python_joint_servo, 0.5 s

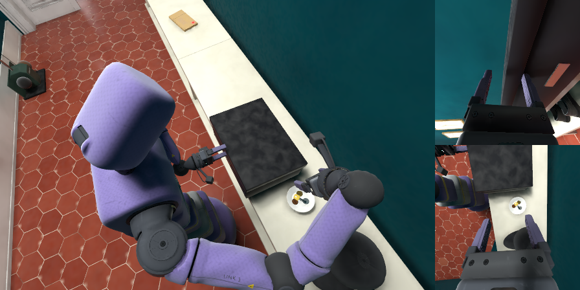R joints 76 39 -38 84 88 -109 -51, 419 -151 756, 4 43 -90, 100 0 5, 61. L joints 10 46 -83 112 -79 -80 -158, 276 124 534, 100 -1 -8, -8 0 -100, 54. Torso joints 353. Camera 190 -235 1296, 9 46 -88, 91 -40 -12
right.servo_j([1.321, 0.675, -0.663, 1.459, 1.533, -1.897, -0.886])
right.gripper.move(0.061)
left.servo_j([0.169, 0.800, -1.449, 1.954, -1.380, -1.388, -2.750])
left.gripper.move(0.054)
torso.move(0.353)

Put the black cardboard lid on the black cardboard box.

left.servo_j([0.161, 0.720, -1.465, 1.751, -1.510, -1.432, -2.612])
left.gripper.move(0.064)
